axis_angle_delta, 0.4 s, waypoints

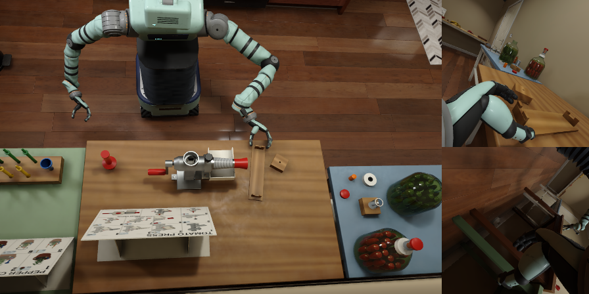R 368 -501 361, 94 -29 -16, 28 96 -7, 56, tips 13 5 105, 17 74 105, 4 74 105. L 759 366 789, 95 -19 -26, -20 -98 0, 60, tips 13 -3 104, 17 -75 105, 3 -76 105. Base. Camera 1317 -34 2173, -37 15 -92, 11 99 12

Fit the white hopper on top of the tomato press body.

right position: 0.1 0.0 0.1; rotation: 0.31 -0.35 0.88 0.5; gripper: 5.6; thumb: 0.0 -0.1 0.0; index: 0.0 -0.1 0.0; middle: -0.1 0.0 0.0
left position: 0.6 -0.1 -0.2; rotation: -0.05 -0.60 -0.80 0.7; gripper: 5.6; thumb: 0.0 -0.4 0.0; index: 0.0 0.3 0.0; middle: 0.0 0.3 0.0
base: 0.0 0.0 0.0
